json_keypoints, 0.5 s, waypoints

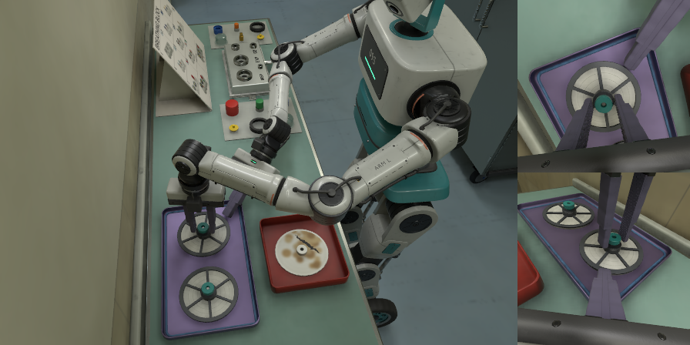R 531 205 901, 56 61 -56, 74 -67 0, 0. L 597 262 920, 0 0 -100, -99 14 0, 38. Camera 497 879 1813, -5 -66 -75, -100 8 0
{"right": {"points": [464.3, 131.7, 967.7, 523.8, 212.1, 900.6, 538.6, 198.6, 900.6]}, "left": {"points": [597.2, 261.3, 1040.1, 568.4, 265.5, 920.0, 626.2, 257.6, 920.1]}}

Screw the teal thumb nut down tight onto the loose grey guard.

{"right": {"points": [465.0, 131.2, 965.5, 524.3, 211.1, 897.7, 539.1, 197.7, 897.7]}, "left": {"points": [598.3, 261.2, 1040.3, 580.3, 238.4, 920.3, 616.1, 284.5, 920.4]}}
